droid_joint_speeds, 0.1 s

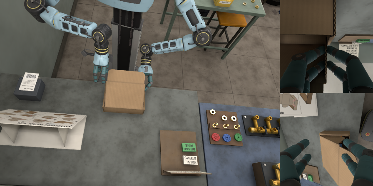R joints 71 22 -85 107 52 -89 -104, 460 -4 238, 34 4 -94, -93 -12 -35, 69, tips 18 -42 131, 19 42 131, -19 43 131, -19 -42 131. L joints 29 55 -95 118 -38 -81 24, 408 221 113, 88 17 -44, -19 98 -1, 0, tips 19 6 130, 19 -7 130, -19 -7 131, -19 6 130. Torso joints 854. Base. Camera 934 198 1062, -46 1 -89, -21 97 12

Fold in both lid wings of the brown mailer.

[-0.03, -0.56, -0.08, -0.36, -0.10, -0.06, 0.20, 0.38, 0.000, 0.000, 0.000, 0.000, 0.000, 0.000, 0.000, 0.000, 0.000, 0.000, 0.000, 0.000, 0.00, 0.00, 0.00, 0.00, 0.00, 0.00, 0.00, 1.00, 0.000, 0.000, 0.000, 0.000, 0.000, 0.000, 0.000, 0.000, 0.000, 0.000, 0.000, 0.000, 0.000, 0.000, 0.000, 0.00]
